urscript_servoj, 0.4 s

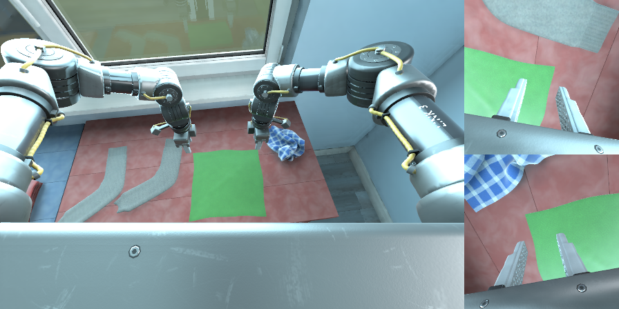R joints 81 9 -112 79 -66 -4 67, 529 -101 903, -1 0 -100, -100 -6 1, 42. L joints 83 20 -115 89 -62 -6 73, 512 176 902, 0 0 -100, 100 6 0, 42. Torso joints 872. Base. Head 0 61. Camera 116 0 1550, 48 0 -88, 0 -100 0
servoj([1.4151, 0.1622, -1.9551, 1.3754, -1.1452, -0.0684, 1.1658]) # right
rq_move(158) # right
servoj([1.4451, 0.3502, -2.0127, 1.5581, -1.0856, -0.1080, 1.2695]) # left
rq_move(157) # left
set_torso([0.872])
set_base([0.000, 0.000, 0.0000])
set_head([0.0006, 1.0708])

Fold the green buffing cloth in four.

servoj([1.4104, 0.1439, -1.9596, 1.3394, -1.1383, -0.0633, 1.1451]) # right
servoj([1.4401, 0.3437, -2.0134, 1.5385, -1.0796, -0.1084, 1.2593]) # left
set_base([0.000, 0.000, 0.0006])
set_head([-0.0005, 1.0706])
